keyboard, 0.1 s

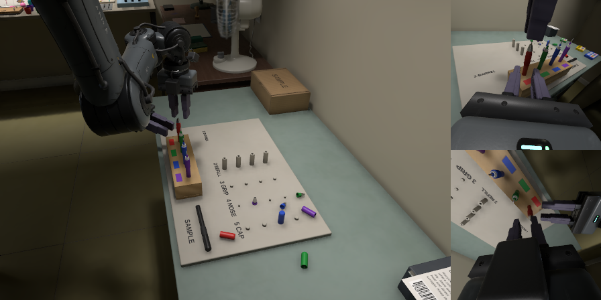R -125 466 800, 0 100 0, -97 0 25, 24. L -174 534 822, 90 21 -39, -40 0 -92, 25. Base. Camera 1409, 0 60 80, 100 0 0

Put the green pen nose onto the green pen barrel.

R> d21 s12 q9 j1 L> a1 s6 j1
